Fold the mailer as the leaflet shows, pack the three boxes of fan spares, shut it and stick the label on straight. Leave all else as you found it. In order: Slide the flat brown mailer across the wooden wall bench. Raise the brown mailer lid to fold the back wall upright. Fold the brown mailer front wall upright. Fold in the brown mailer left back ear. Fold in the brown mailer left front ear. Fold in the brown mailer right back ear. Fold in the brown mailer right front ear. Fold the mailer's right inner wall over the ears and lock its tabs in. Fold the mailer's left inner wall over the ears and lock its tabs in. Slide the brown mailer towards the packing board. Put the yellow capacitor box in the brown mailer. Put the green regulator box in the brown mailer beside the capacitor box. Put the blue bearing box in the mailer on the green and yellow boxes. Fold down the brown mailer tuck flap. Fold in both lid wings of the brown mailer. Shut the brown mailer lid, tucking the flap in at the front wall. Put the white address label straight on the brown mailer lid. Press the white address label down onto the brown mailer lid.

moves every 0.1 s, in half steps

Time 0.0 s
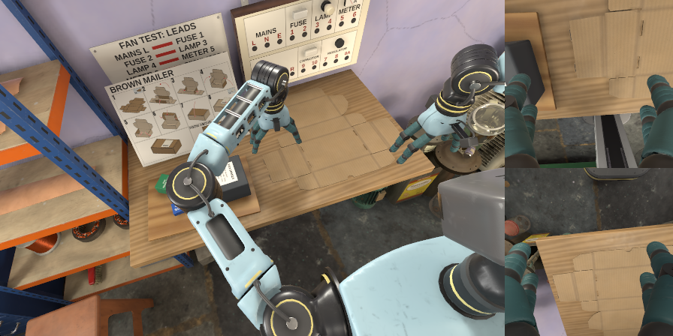C556 R582643350500600500401500483112t519434631i519566631m481566631r481434631e651584316 L492656378500600500599500517112t519566631i519434631m481434631r481566631e452612313

R499498497 L499498497
R499494497 L499494497
R499480497e499482502 L499480497e502482501
R501462498e499464502 L501462498e503464502
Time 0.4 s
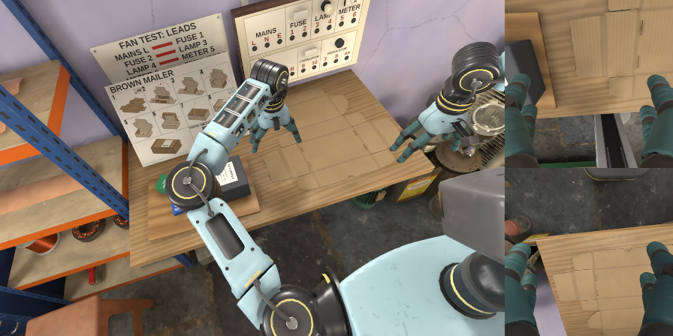C556 R582641350500600500401500483112t519434631i519566631m481566631r481434631e651583316 L492654378500600500599500517112t519566631i519434631m481434631r481566631e452611313

R501446498e499450502 L501446498e503450502
R501438498e497446501 L501436498e503444502
R499440497e497446501 L499440497e503446502
R499446497e497448501 L499444497e502448501
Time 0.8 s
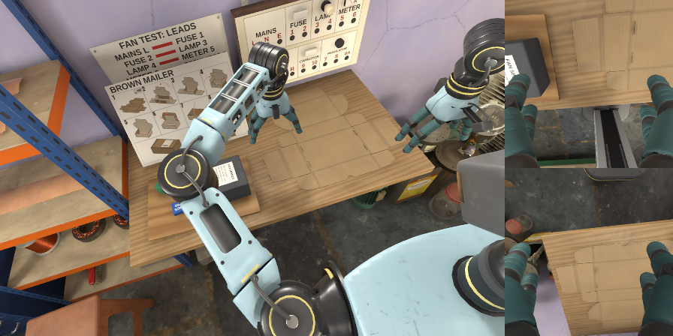C556 R582631350500600500401500483112t519434631i519566631m481566631r481434631e651574316 L492643378500600500599500517112t519566631i519434631m481434631r481566631e453602313

R499452497e498450503 L499454497e502454501
R499466497e500456504 L499466497e499460502
hold
R501494498
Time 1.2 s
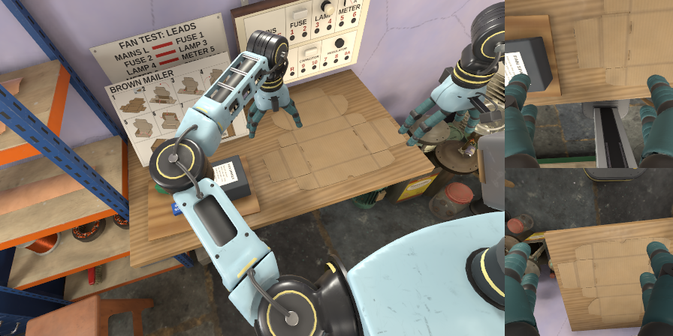C556 R582625350500600500401500483112t519434631i519566631m481566631r481434631e651567316 L492638378500600500599500517112t519566631i519434631m481434631r481566631e452594313

hold
hold
hold
hold
R499498497 B501495508
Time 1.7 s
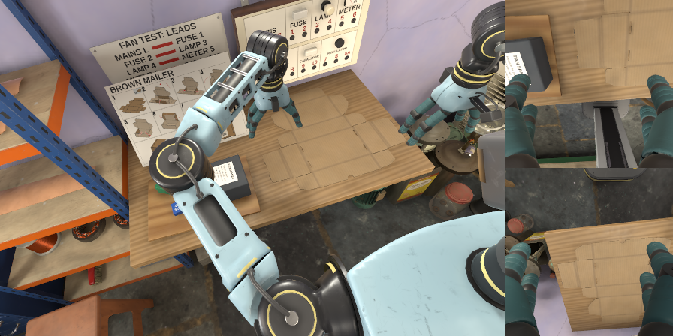C556 R582625350500600500401500483112t519434631i519566631m481566631r481434631e651567316 L492638378500600500599500517112t519566631i519434631m481434631r481566631e452594313

B503484524
L503498499 B505473542
B507466553
B508463556
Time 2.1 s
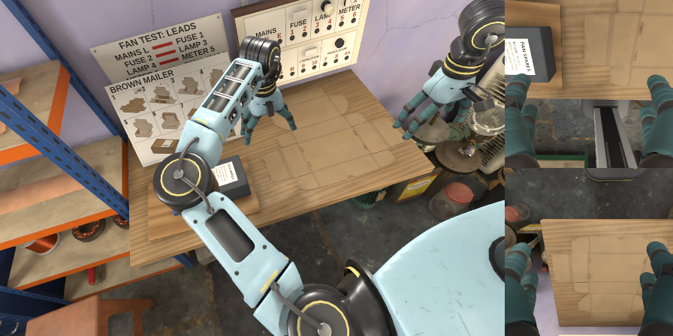C556 R581625358500600500404500470112t519434631i519566631m481566631r481434631e653567330 L488638373500600500596500530112t519566631i519434631m481434631r481566631e456594306

B507466551
B505475539
B503487521
hold
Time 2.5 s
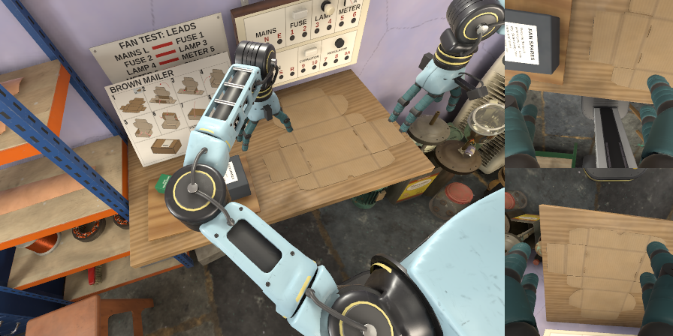C556 R579625364500600500408500461112t519434631i519566631m481566631r481434631e653566346 L485638370500600500592500539112t519566631i519434631m481434631r481566631e460594298

hold
hold
hold
hold
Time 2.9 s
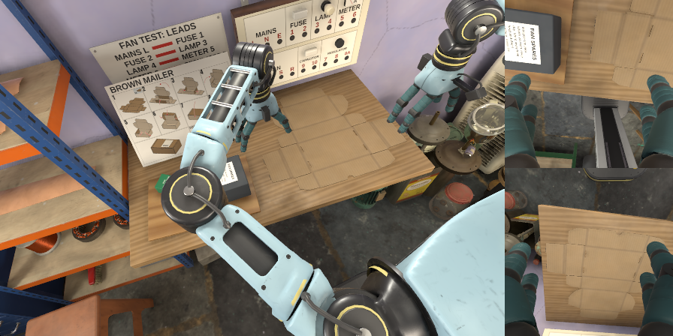C556 R579625363500600500408500461112t519434631i519566631m481566631r481434631e653566345 L485638370500600500592500539112t519566631i519434631m481434631r481566631e460594298

hold
hold
hold
R507518507500484500500 L507514493500484500500
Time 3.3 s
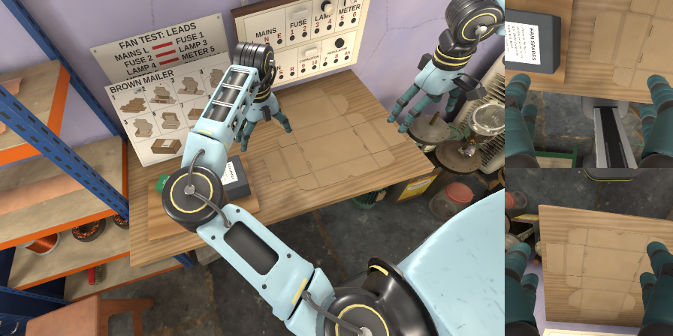C556 R579625364500600500408500461112t519434631i519566631m481566631r481434631e653566345 L485638370500600500592500539112t519566631i519434631m481434631r481566631e461594298

R515538514499468502500 L514528490500468500500
R519552522497456501500e515546524 L518538487499456502500
R523556524499454502500e517552525 L518540487497454501500
R523556524500454500500 L519540486497452501500
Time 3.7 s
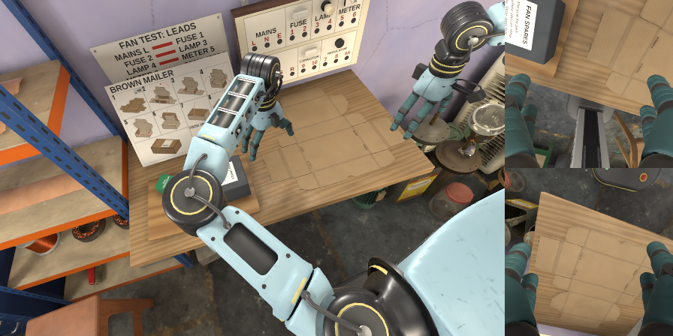C556 R581633367500600498419499442112t519434631i519566631m481566631r481434631e656573349 L487644368499600499582501558112t519566631i519434631m481434631r481566631e460596298

R521556523500452500500 L519540486497452501500
R519554522500452500500 L519542486499452502500
R521554523499452502500 L519542486500454500500
R521556523499454502500e511542512 L519542486500454500500
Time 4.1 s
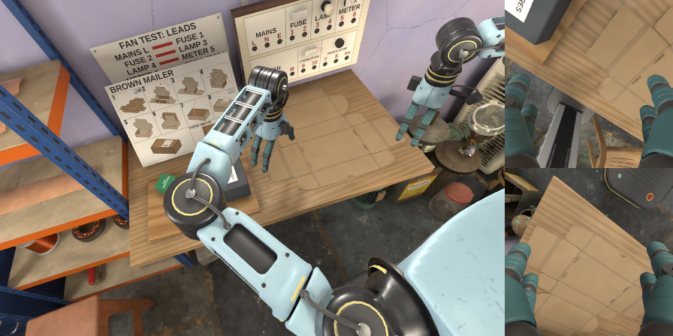C556 R585643372500600498439498421112t519434631i519566631m481566631r481434631e658579351 L491651366499600498561502579112t519566631i519434631m481434631r481566631e459599297

R521556523499454502500e511544512 L519540486498454499500
R521556523500454500500 L516540486497452501500
R521556523500454500500 L518540487497452501500
R521554523500454500500 L519542486497454501500
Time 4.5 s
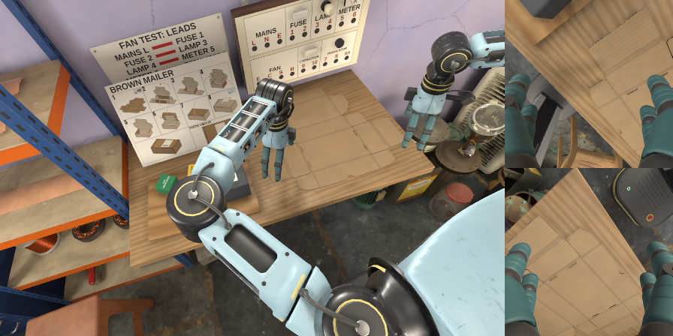C556 R589654377500600496467496406112t519434631i519566631m481566631r481434631e660586353 L494660364500600496533503594112t519566631i519434631m481434631r481566631e459601298

R521554523499454502500 L519542486500454500500
R521554523499452502500e505538508 L517542485500454500500
R521556523500452500500 L517542485500452500500
R521556523500454500500 L518540487497452501500
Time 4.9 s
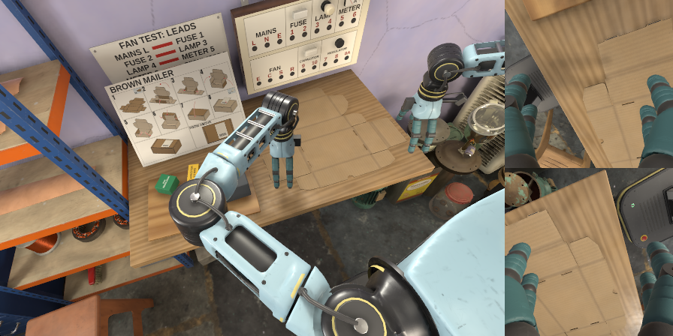C556 R592663381501600495492495400112t519434631i519566631m481566631r481434631e661592354 L497666362500600496508504600112t519566631i519434631m481434631r481566631e459605298

R520554525502454501500 L518540487497454501500
R520554525501454503500 L519540486497454501500
R519552522499456502500 L516538486500456500500
R513536513500468500500 L512526489500468500500
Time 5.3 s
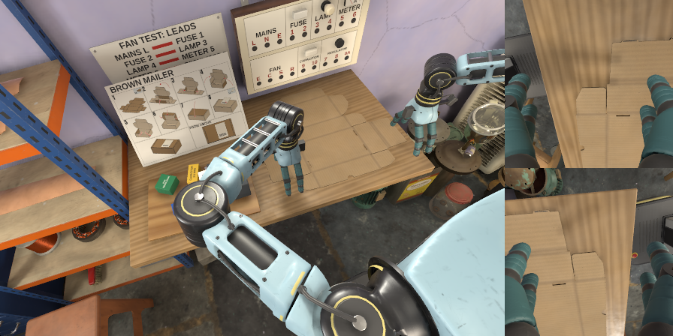C556 R596674386501600494522494403112t519434631i519566631m481566631r481434631e661596355 L500674360501600495477505597112t519566631i519434631m481434631r481566631e459608298

hold
R503504499
L499500497
hold
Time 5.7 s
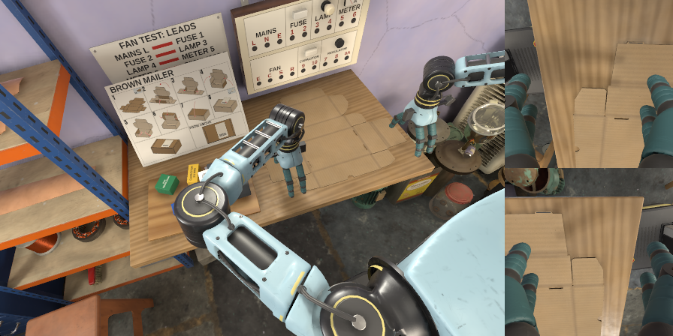C556 R597675386502600495527495404112t519434631i519566631m481566631r481434631e661597355 L501675360501600495473505596112t519566631i519434631m481434631r481566631e459608298

hold
hold
R498496496 L499498497
hold
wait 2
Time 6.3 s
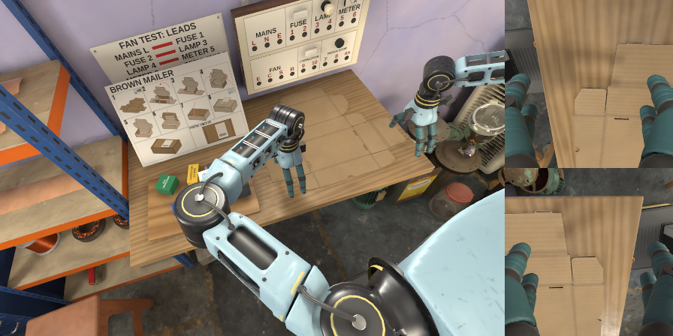C556 R597675386502600495527495404112t519434631i519566631m481566631r481434631e661597355 L501675360502600495473505596112t519566631i519434631m481434631r481566631e459608298

R488512537 L488512537
R475524579 L477526578
R467536612 L468536610
R465540618e408518548 L466542616
